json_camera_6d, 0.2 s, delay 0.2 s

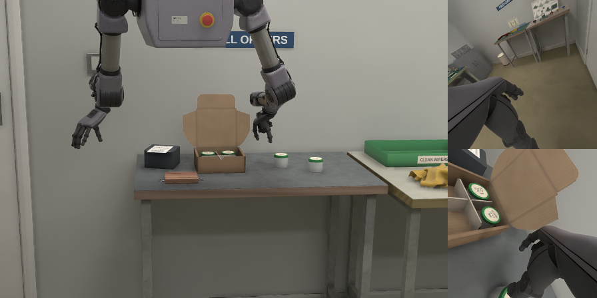R 177 -46 2685, 21 91 35, -54 -19 82, 42, tips 14 7 125, 24 85 126, 5 43 74, -11 40 66, -27 38 59. L -546 -29 2462, -6 94 33, 73 -19 66, 96, tips 15 12 123, 26 -105 124, 5 -106 125, -16 -106 122, -40 -102 103. Base. Camera 671, 1 -98 -22
{"right": {"position": [0.177, -0.046, 2.685], "rotation": [-0.812, 0.365, -0.455, -0.544, -0.190, 0.817], "gripper": 0.042, "thumb": [0.014, 0.007, 0.125], "index": [0.024, 0.085, 0.126], "middle": [0.005, 0.043, 0.074], "ring": [-0.011, 0.040, 0.066], "little": [-0.027, 0.038, 0.059]}, "left": {"position": [-0.546, -0.029, 2.462], "rotation": [-0.684, -0.285, 0.671, 0.726, -0.186, 0.662], "gripper": 0.096, "thumb": [0.015, 0.012, 0.123], "index": [0.026, -0.105, 0.124], "middle": [0.005, -0.106, 0.125], "ring": [-0.016, -0.106, 0.122], "little": [-0.040, -0.102, 0.103]}, "base": [0.000, 0.000, 0.000]}

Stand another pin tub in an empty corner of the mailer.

{"right": {"position": [0.243, -0.046, 2.689], "rotation": [-0.923, 0.273, -0.272, -0.332, -0.207, 0.920], "gripper": 0.042, "thumb": [0.014, 0.007, 0.125], "index": [0.024, 0.085, 0.126], "middle": [0.005, 0.043, 0.074], "ring": [-0.011, 0.040, 0.066], "little": [-0.027, 0.038, 0.059]}, "left": {"position": [-0.546, -0.029, 2.462], "rotation": [-0.685, -0.286, 0.671, 0.726, -0.185, 0.662], "gripper": 0.096, "thumb": [0.015, 0.012, 0.123], "index": [0.026, -0.105, 0.124], "middle": [0.005, -0.106, 0.125], "ring": [-0.016, -0.106, 0.122], "little": [-0.040, -0.102, 0.103]}, "base": [0.000, 0.000, 0.000]}
